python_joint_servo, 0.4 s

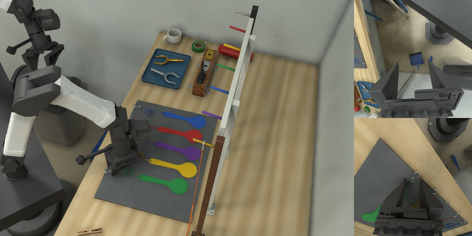R joints -23 24 113 43 90 -16, 328 -425 18, 0 1 -100, 12 99 1, 36. L joints 35 8 117 42 71 75, 279 34 111, -1 -38 -92, -62 73 -30, 75. Camera 136 -1046 1080, 37 51 -78, 84 -54 4
right.servo_j([-0.400, 0.423, 1.969, 0.756, 1.565, -0.275])
right.gripper.move(0.036)
left.servo_j([0.604, 0.144, 2.040, 0.733, 1.246, 1.307])
left.gripper.move(0.075)

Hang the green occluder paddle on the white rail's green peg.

right.servo_j([-0.400, 0.423, 1.970, 0.753, 1.572, -0.275])
right.gripper.move(0.000)
